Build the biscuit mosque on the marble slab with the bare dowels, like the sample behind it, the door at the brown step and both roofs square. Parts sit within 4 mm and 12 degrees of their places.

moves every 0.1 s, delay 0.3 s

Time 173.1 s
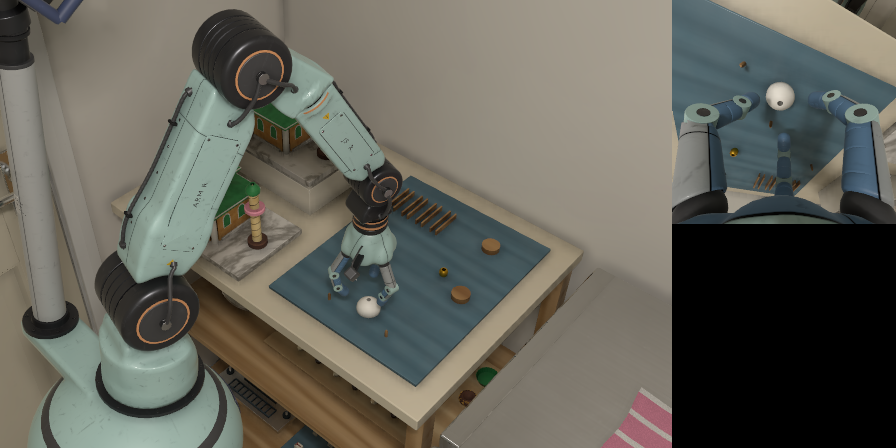C543 R514779509499600500437500578063t500461646i534519647m466520647e470647484

hold
R500513500t500505500i495498500m504497500
R500525499
R500527499t500505500i495498500m504497500
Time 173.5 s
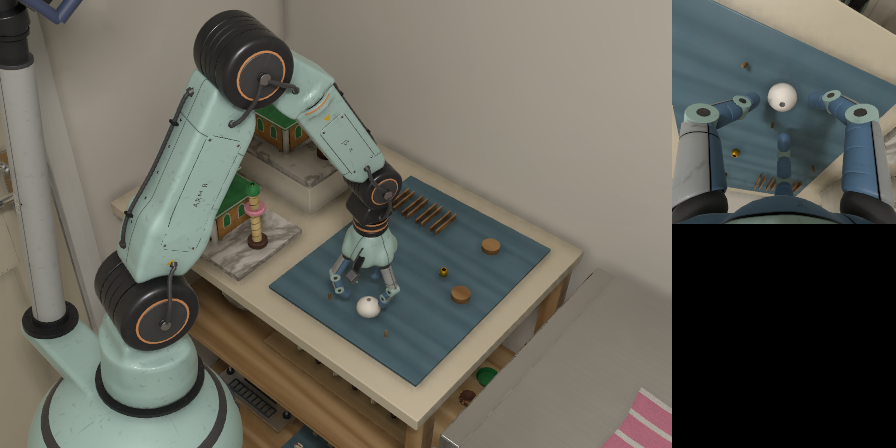C543 R514779509500600500437500578063t500461646i534519647m466520647e470646484

R500520500t500505500i496497500m504498500
R500511500t500505500i496497500m505498500
R500503500t500505500i496497500m505498500
Rt500504500i495498500m504498500
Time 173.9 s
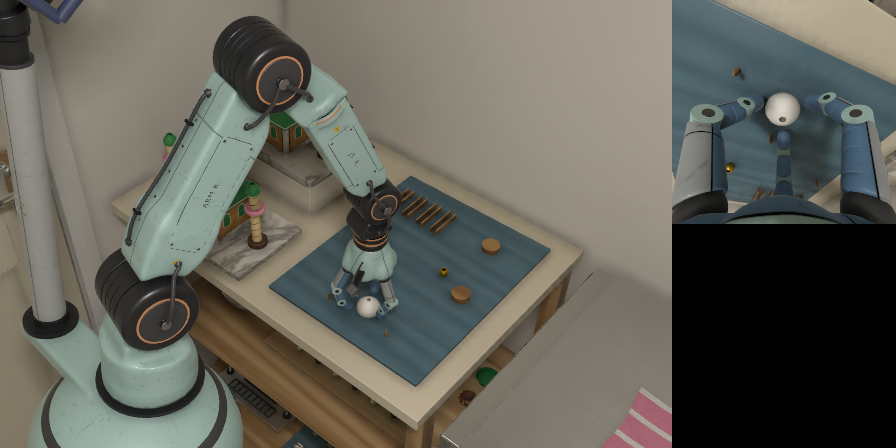C543 R514789509499600499437500578051t500467646i529517647m470517647e477652488

Rt500505500i495498500m504497500
Rt500505500i495498500m504497500
Rt500501499i498499499m502499499
Rt500502499i496497498m505497498
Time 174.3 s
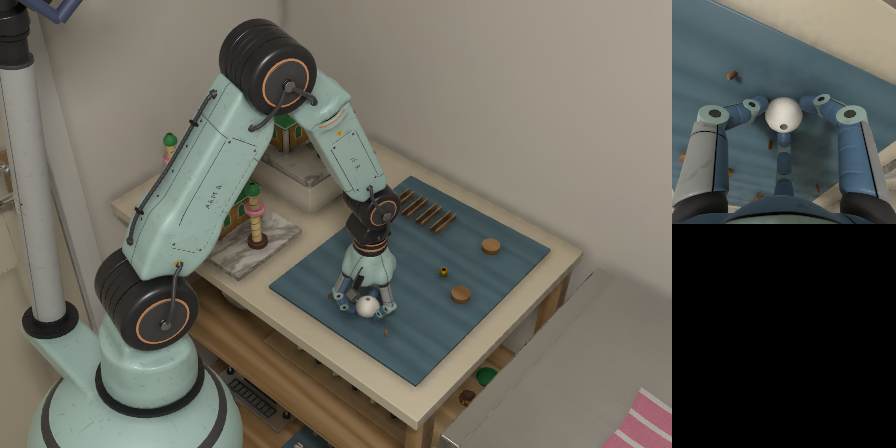C543 R514790509500600499437500578040t500473647i524514647m475515647e477652489

hold
Rt500503499
Rm504498499
hold
hold
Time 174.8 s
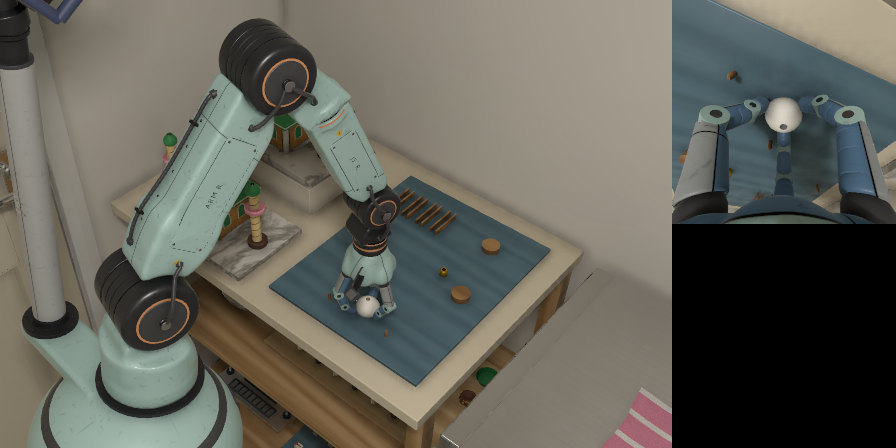C543 R514790509500600499437500578039t500472647i524513647m476514647e477652489

R494487505
R487474511
R479468518
R473467524
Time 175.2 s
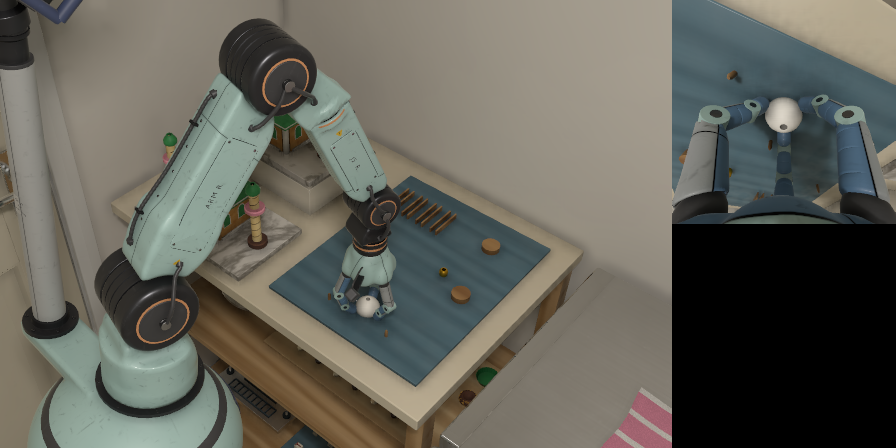C543 R513788509500600499437500578039t500472646i524513647m476514647e475651488

R469467527
R468469527
R467470528
R467471529
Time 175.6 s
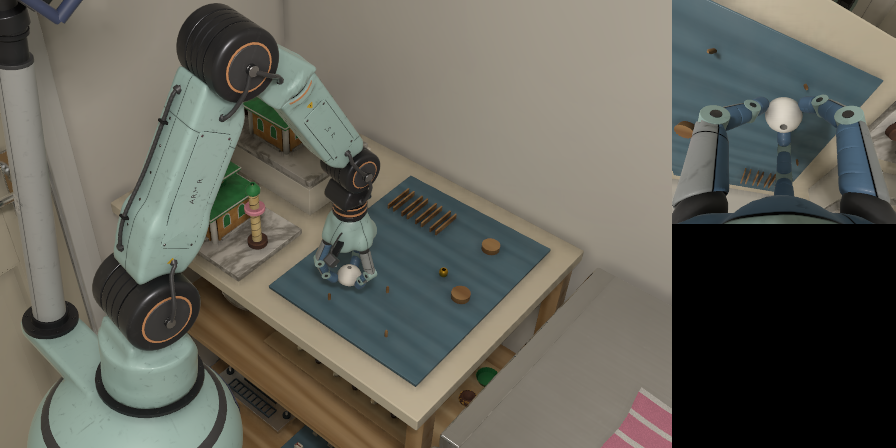C543 R502774519500600499438501578039t500472646i524513647m476514647e461643485

R466472529
R466473529
R465474529
R465474530
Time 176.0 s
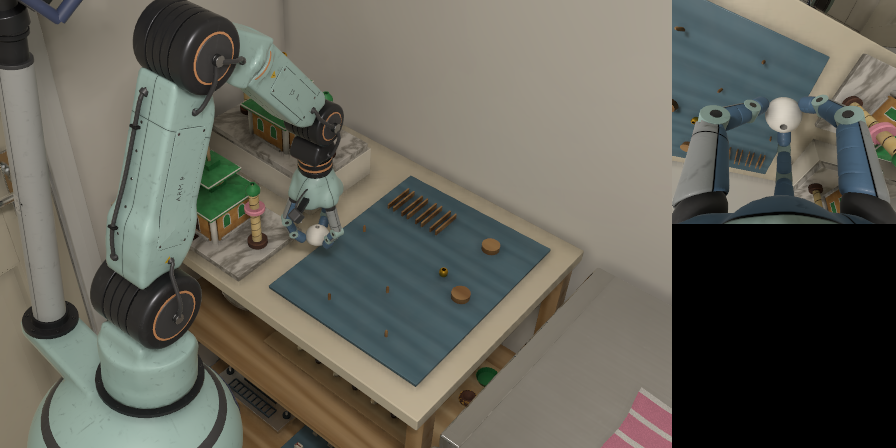C543 R488761531501600499438501578039t500472646i524513647m476514647e451639481

R464475530
R464476530501501501500
R464478531
R463479531
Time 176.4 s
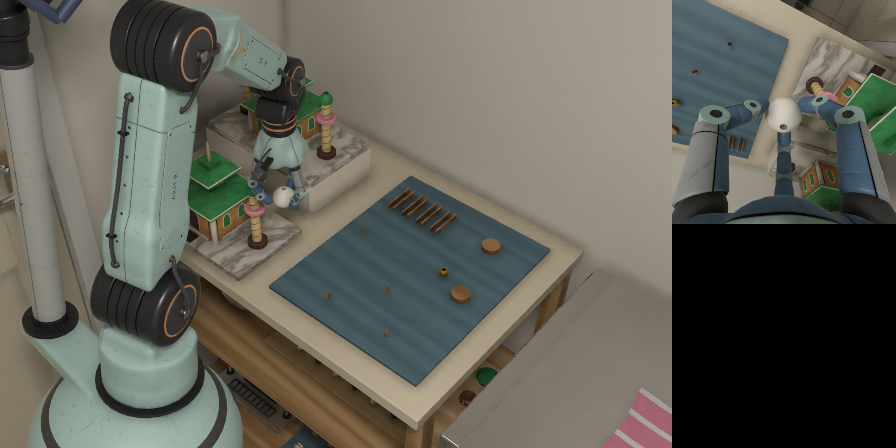C543 R473749544501600499438501578039t500472646i524513647m476514647e446637479

R462481531
R461483531
R463487530
R466491527
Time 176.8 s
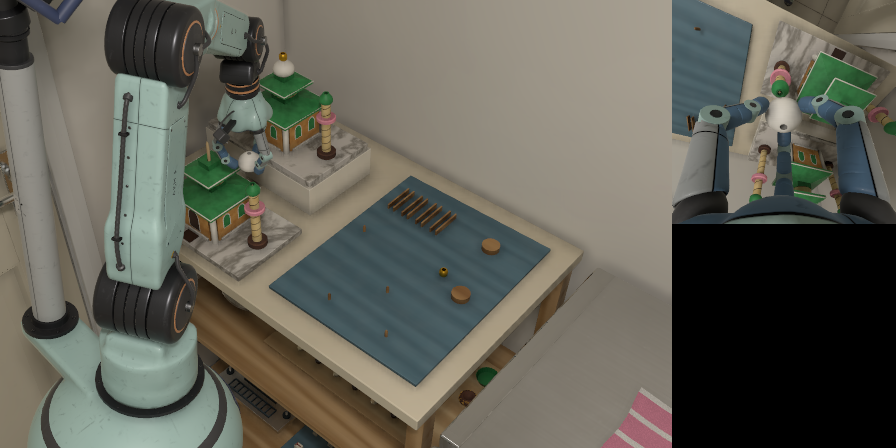C543 R457740557501600499438501579039t500472646i524513647m476514647e443638482

R472498521
R480503515i496499499m503497499
R490504508
hold
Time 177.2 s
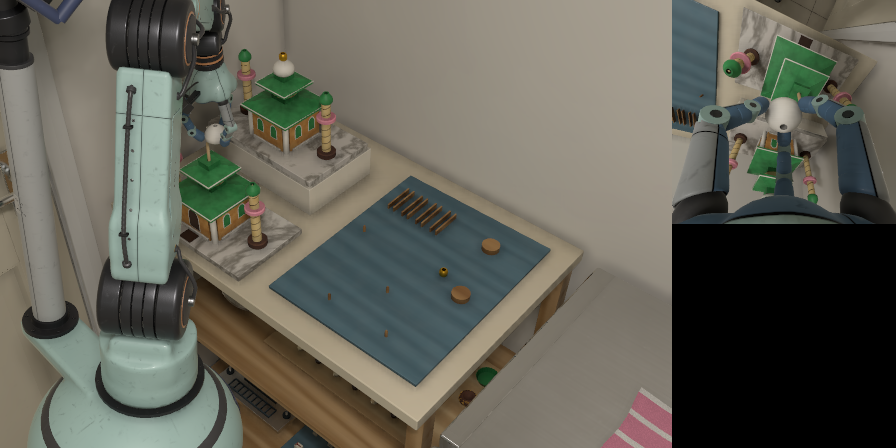C543 R442736569500600499438501579039t500472646i524513647m476514647e441640490

hold
hold
hold
R500505499
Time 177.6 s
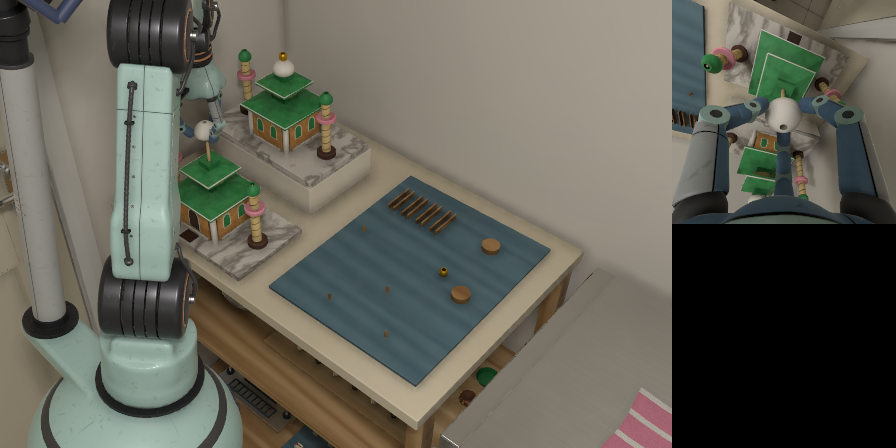C543 R440737571500600500438500579039t500472646i523514647m475514647e440641492

R500510498501500500500
R500512499i497497499m504498498
R500513500
R500522500
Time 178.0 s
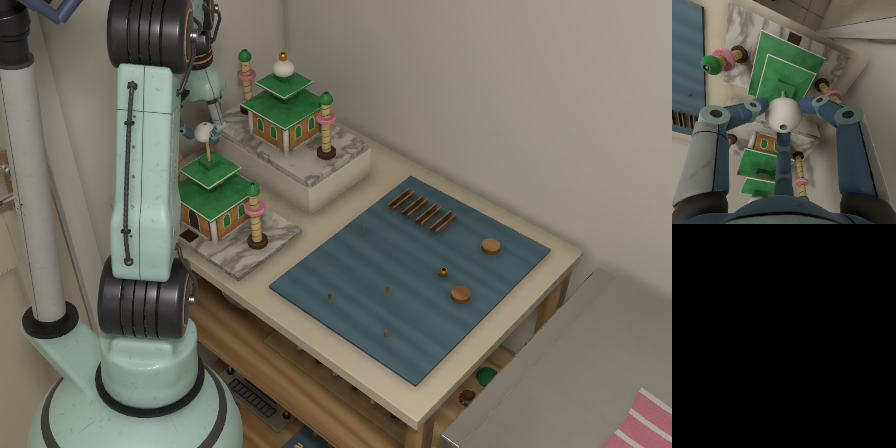C543 R440739571500600500438500579039t500472646i523514647m475514647e440641492

R500530500
R500523500
R501511500
hold
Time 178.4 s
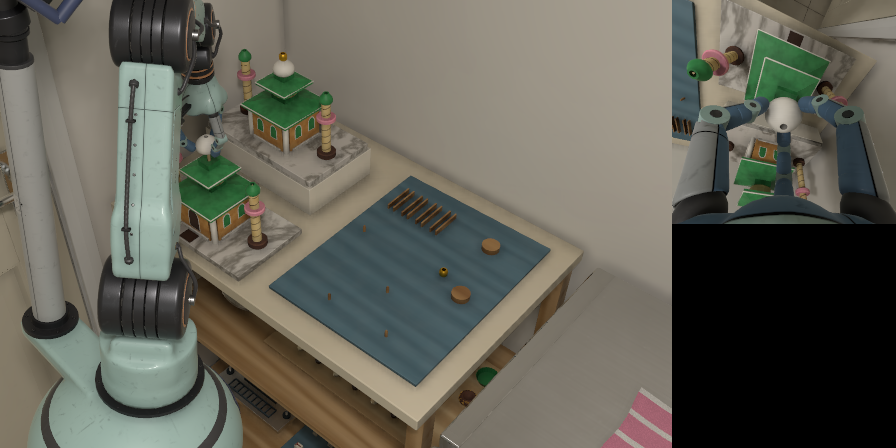C543 R440748571500600500438500579039t500472646i524513647m476514646e440643496

hold
hold
hold
Rt500502500i498499500m502499500
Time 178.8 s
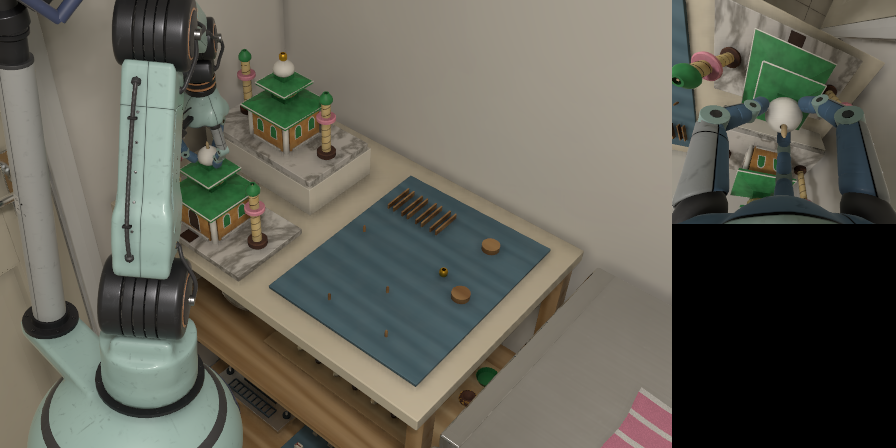C543 R440751571500600501438499579039t500472646i524513647m476514646e441643497

Rt500499500i499500500m501500500
Rt500498500i502501500m498501500
R501497500t500496500i504502500m496502500
R506486497t500496500
R513475493i503502500m498501500
R528479486
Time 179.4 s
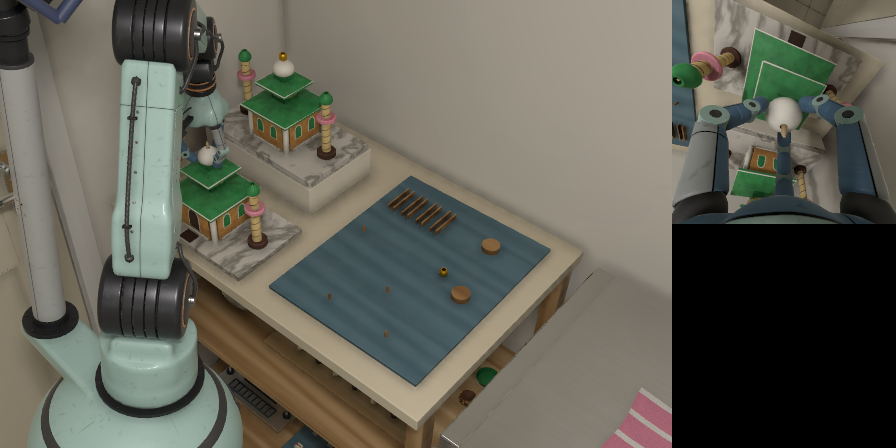C543 R440751571500600501438499579042t500471647i525514647m474515646e441643497

R541490480
R548499479
R550505479m499500500
R549510480
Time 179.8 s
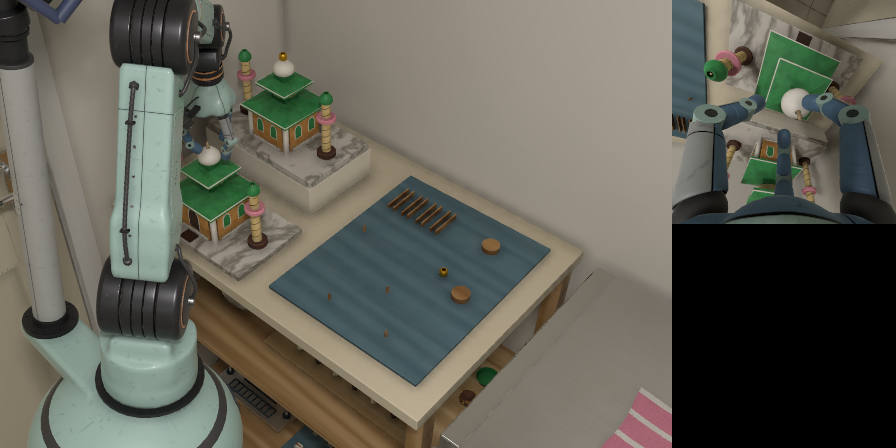C543 R449743566500600501438499579049t500467647i528516647m472516646e443640489

R550512481
R550514481
R549516482499500499500
R549517483
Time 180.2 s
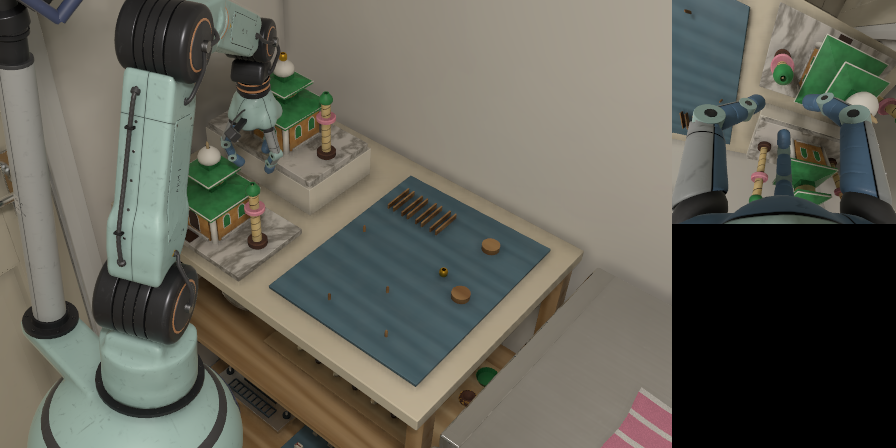C543 R470746557499600501438499579050t500467647i528516647m471516646e448640486

R549518483
R549518483
R548519484
R549520485
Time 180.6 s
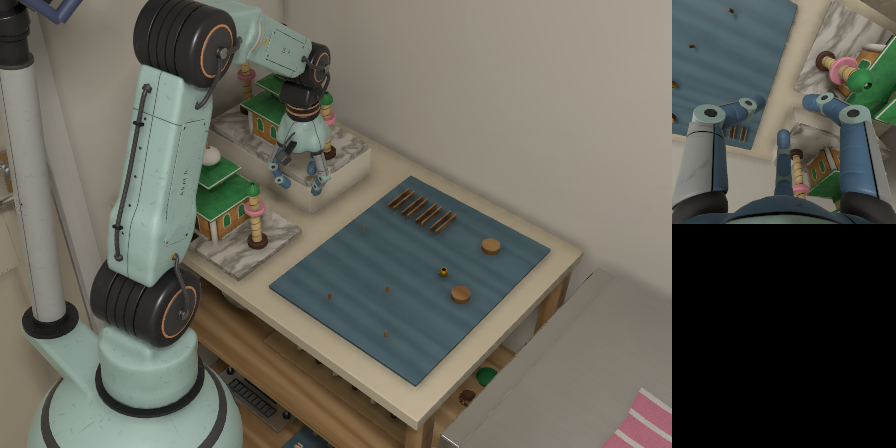C543 R491753549499600500438499579050t500467647i528516647m471516646e455642488

R548521486
R548521486
R548522486
R548523487
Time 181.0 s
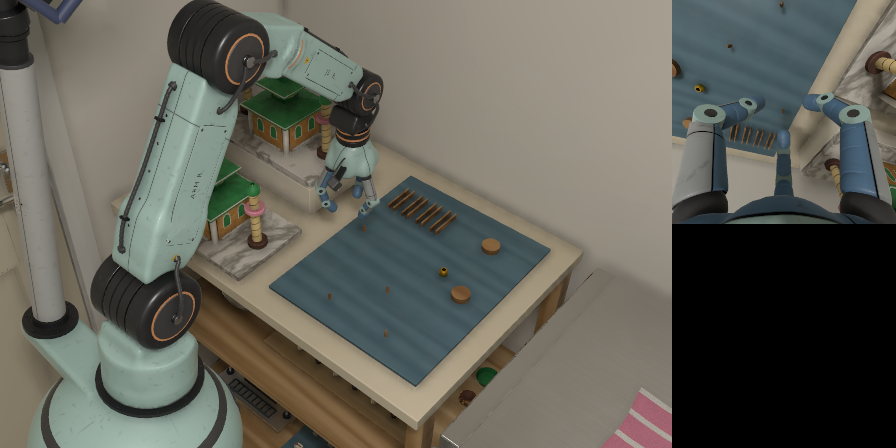C543 R512761542499600500438499579050t500467647i528516647m471516646e466648492

R547523488
R544523488
R540523490
R532521492
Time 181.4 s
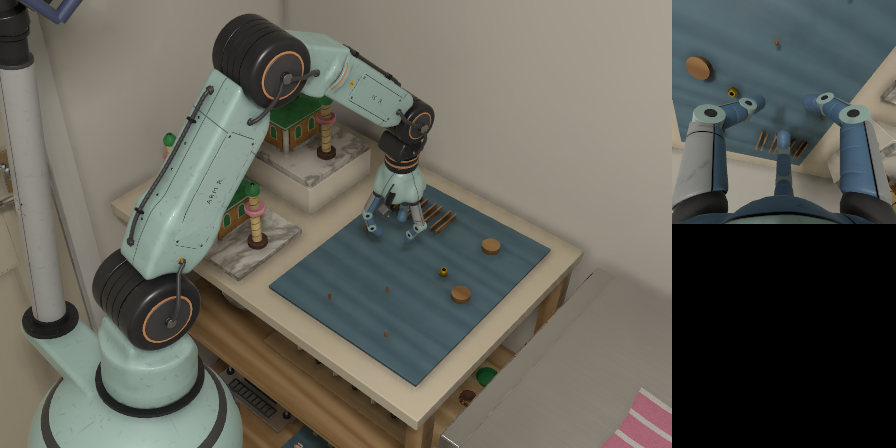C543 R533770535499600500438499579050t500467647i528516647m471516646e480657495

R522517495
R511509498
R503503499
hold
